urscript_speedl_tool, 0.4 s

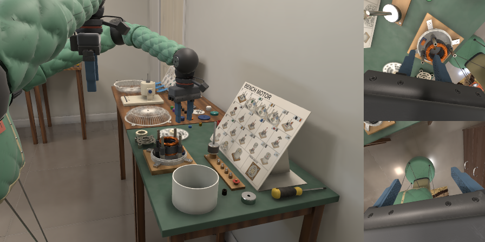R -224 171 732, 0 100 0, 22 0 -98, 110. L 17 362 994, 0 100 0, -82 0 -57, 39. Camera 540, 1 35 94, 100 -3 0

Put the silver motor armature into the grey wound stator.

speedl(in_tool([0.000, 0.000, 0.000, 0.00, 0.00, 0.00]), a=5) # right
rq_move(0) # right
speedl(in_tool([0.078, -0.142, -0.030, 0.01, 0.01, -0.64]), a=5) # left
rq_move(182) # left
